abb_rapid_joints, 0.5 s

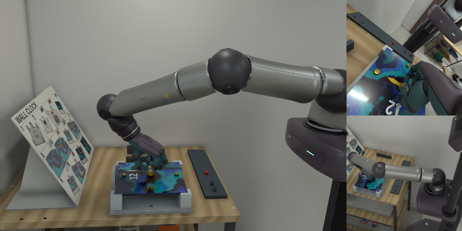R joints -16 80 -55 57 -137 -101 -28, 553 -86 910, 0 -1 -100, -100 4 0, 4, tips 17 33 105, 18 60 106, 7 45 62, -10 43 56, -22 42 51. Torso joints 775. Base. Camera 599 789 1352, -12 -95 -28, -99 11 4
MoveAbsJ [-15.9,80.3,-55.0,56.5,-137.1,-100.7,-27.6], vmax, fine, tool0;
g_MoveTo 3.8;
Set_thumb [17.2,33.5,105.1];
Set_index [18.4,59.5,106.1];
Set_middle [6.6,45.0,62.5];
Set_ring [-10.0,42.7,55.9];
Set_little [-21.8,41.9,50.5];
Set_torso [774.7];
Set_base [0.0,0.0,0.0];

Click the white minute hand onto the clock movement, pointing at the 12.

MoveAbsJ [-16.3,79.3,-55.3,57.7,-137.4,-100.9,-28.2], vmax, fine, tool0;
g_MoveTo 0.0;
Set_thumb [18.1,41.2,102.3];
Set_index [19.3,51.4,104.5];
Set_middle [6.6,44.6,63.2];
Set_ring [-10.5,42.2,56.5];
Set_little [-21.5,41.9,50.4];
Set_base [0.1,0.0,0.0];
